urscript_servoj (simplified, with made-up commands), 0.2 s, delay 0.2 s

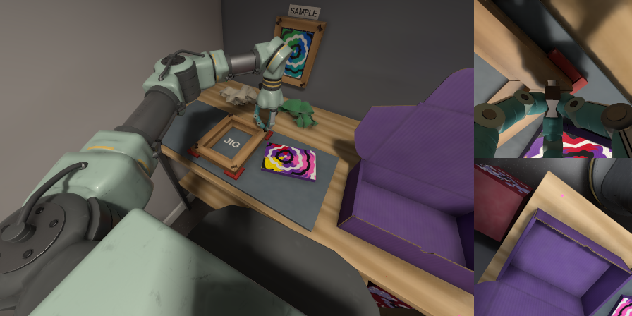R joints 4 127 13 113 -84 108 81, 319 -403 293, 0 0 -100, 0 100 0, 142, tips 0 -82 147, 71 41 147, -71 41 147. L joints 92 27 -90 68 -121 113 -15, 597 182 65, -7 -5 -100, 94 -33 -5, 7, tips 0 11 147, 11 -6 147, -9 -6 146. Torso joints 261. Base. Head 29 50. Camera 92 36 491, 56 31 -77, 48 -88 0
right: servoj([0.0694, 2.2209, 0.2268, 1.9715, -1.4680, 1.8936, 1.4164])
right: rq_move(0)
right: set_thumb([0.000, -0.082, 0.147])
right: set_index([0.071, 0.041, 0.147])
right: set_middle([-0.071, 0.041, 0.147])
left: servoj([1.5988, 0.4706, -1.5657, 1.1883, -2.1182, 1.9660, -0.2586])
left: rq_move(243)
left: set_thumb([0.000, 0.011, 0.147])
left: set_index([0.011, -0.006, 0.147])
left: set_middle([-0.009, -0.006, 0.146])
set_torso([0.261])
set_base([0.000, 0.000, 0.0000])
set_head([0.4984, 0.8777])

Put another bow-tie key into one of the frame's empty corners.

left: servoj([1.5881, 0.4839, -1.5548, 1.2207, -2.1319, 1.9467, -0.2134])
left: rq_move(255)
left: set_thumb([0.000, 0.007, 0.145])
left: set_index([0.006, -0.001, 0.144])
left: set_middle([-0.007, -0.004, 0.145])
set_base([0.000, 0.000, -0.0001])
set_head([0.4972, 0.8770])
